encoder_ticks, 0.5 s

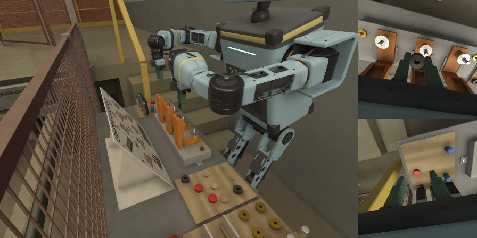R joints 117 84 -99 120 92 -91 35, 361 -425 161, -1 0 -100, 0 100 0, 47. L joints 98 1 -82 95 84 -99 93, 373 -77 146, -2 2 -100, 1 100 2, 27. Torso joints 481. Base. Camera 683 643 546, -32 -79 -52, -92 40 -4
3379,3007,921,3414,3098,1009,2451,47,3165,2055,1114,3127,3002,919,3104,27,481,0,0,2048

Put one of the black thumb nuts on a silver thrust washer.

3378,3007,920,3414,3097,1011,2451,47,3167,1891,1089,2916,2979,955,3059,0,482,0,0,2048
